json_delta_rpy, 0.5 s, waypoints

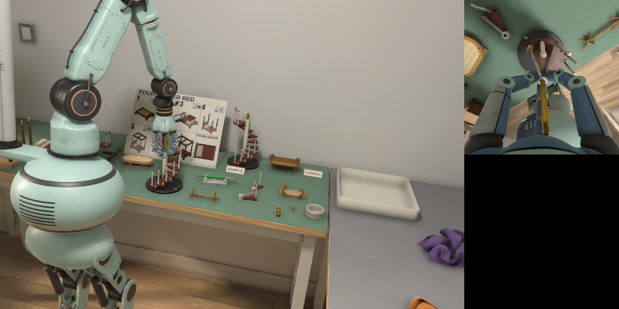R 260 -183 141, 0 -3 -100, -91 -42 1, 12, tips 0 -13 146, 13 8 147, -12 7 146. Base. Camera -1159 -765 795, 90 20 -39, 26 -96 8

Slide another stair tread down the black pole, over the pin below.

{"arm": {"position": {"x": 0.1, "y": 0.0, "z": -1.6}, "rotation": {"roll": 0.0, "pitch": -0.1, "yaw": 0.0}, "grip": 0.00, "thumb": {"thumb_x": 0.0, "thumb_y": 0.6, "thumb_z": -0.8}, "index": {"index_x": -2.0, "index_y": -0.8, "index_z": -0.9}, "middle": {"middle_x": 0.4, "middle_y": 0.4, "middle_z": -0.6}}, "base": {"forward": 0.0, "left": 0.1, "turn_left": 0.0}}
